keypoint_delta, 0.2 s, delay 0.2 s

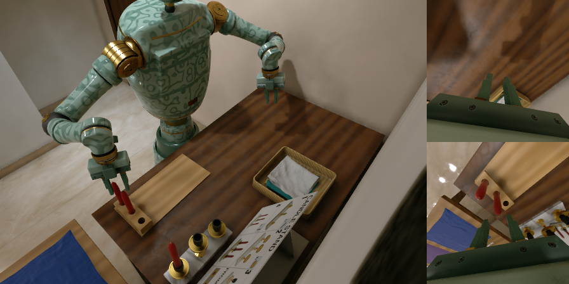R -315 703 482, 7 98 -21, 95 0 31, 38. L 238 718 942, 15 98 -13, 95 -18 -25, 24. Base. Camera 897, -2 72 69, 100 2 0

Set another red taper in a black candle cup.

R501509501500499500500499500 B500500500
